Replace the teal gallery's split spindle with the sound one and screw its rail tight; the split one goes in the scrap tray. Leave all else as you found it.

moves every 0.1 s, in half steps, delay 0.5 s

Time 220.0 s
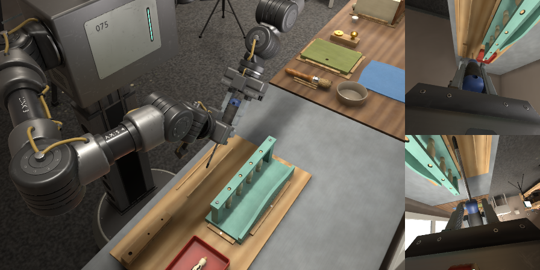C548 R514677414542571556420499561035e437621335 L515671415459574447579500439031e579614503

hold
L500500500500498500524
hold
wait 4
L503492506
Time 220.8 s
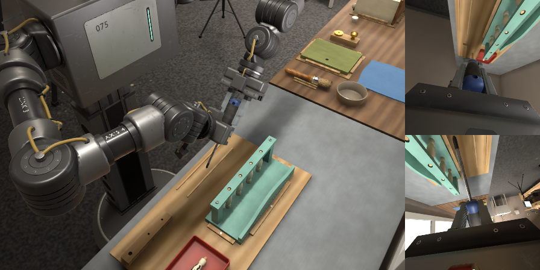C548 R514677414542571556420499560026e437621335 L515671415459574447579500439035e579614503

L510480515e501482522
L520462530e499472542
L532442547e498462571
R497506504496500502500 L544434563e493464593
R493518509491500507500 L547438577e489476610
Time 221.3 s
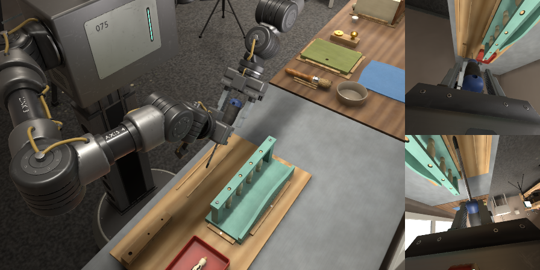C548 R514677414542571556420499560026e437621335 L515671415459574446580500440055e579614503

R488540516480500516500 L549452591e482490623
R483564522467500526500 L548468597
R477580529459500531500 L548474599
R474588531456500533500 L548478599
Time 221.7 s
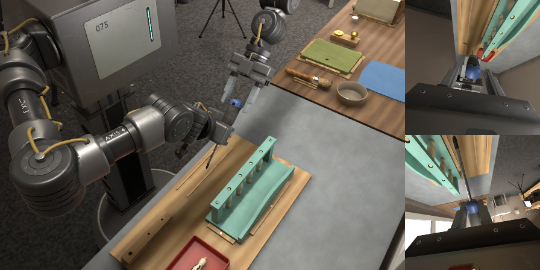C548 R514677413542572556420499561026e437621335 L520662422459574446580500440055e579609512

R471586530454502534500 L540482584
R471586528454502536500e610490626 L527486559
R473584525459500531500 L514492535
R480580516470500522500
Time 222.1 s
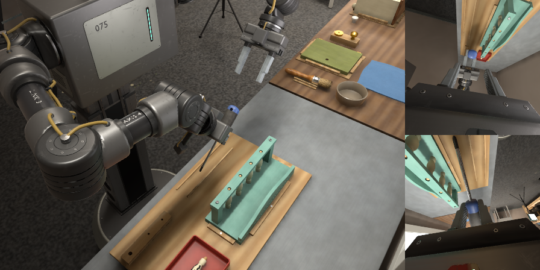C548 R510690418528588539420499561026e452617345 L532652444459574446580500440055e573607543

R487576510481500512500 L502498500
R494574503
R498562500
R498540500 L498500498
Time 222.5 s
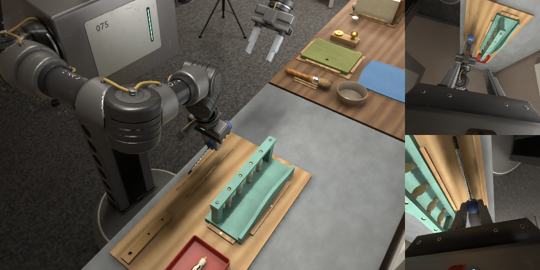C548 R505709424506599509421499561026e473616369 L538649458459574446580500440055e567611557

R498524500
R500518502
R500514500
R500510500
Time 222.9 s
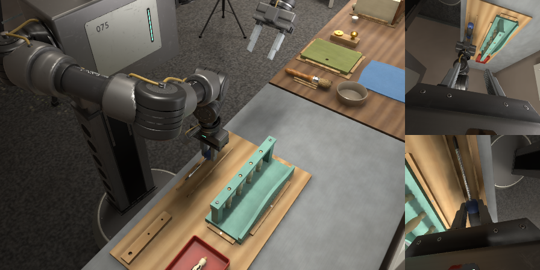C548 R503724425500600500421500561026e478626378 L538649458459574446580500440055e567611558

R500506498500500500521
hold
hold
hold
